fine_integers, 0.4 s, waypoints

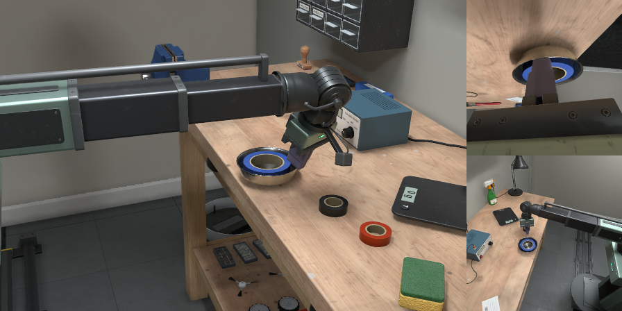R 729 4 75, -15 33 -93, -91 -42 0, 0. Camera 253 -936 610, 30 84 -45, 94 -34 0
72873,394,7540,-24508,15588,4611,0

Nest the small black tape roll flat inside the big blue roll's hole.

76714,-8479,11649,-19930,15600,8197,0
